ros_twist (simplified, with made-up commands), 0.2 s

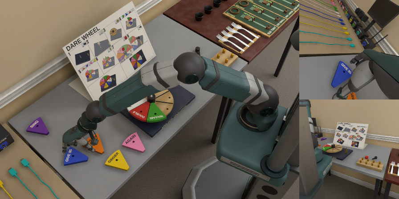R 618 402 67, -11 4 -99, 89 45 -8, 70, tips 15 -12 123, 15 102 125, 7 43 74. Base. Camera 52 850 1224, 30 -54 -78, -88 -47 -1

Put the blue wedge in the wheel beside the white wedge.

twist: {linear: {x: 0.064, y: 0.018, z: 0.012}, angular: {x: 0.12, y: -0.08, z: -0.17}}
gripper: {position: 0.070}
thumb: {thumb_x: 0.000, thumb_y: 0.000, thumb_z: 0.000}
index: {index_x: 0.000, index_y: 0.000, index_z: 0.000}
middle: {middle_x: 0.000, middle_y: 0.000, middle_z: 0.000}
cmd_vel: {linear: {x: 0.000, y: 0.000}, angular: {z: 0.00}}
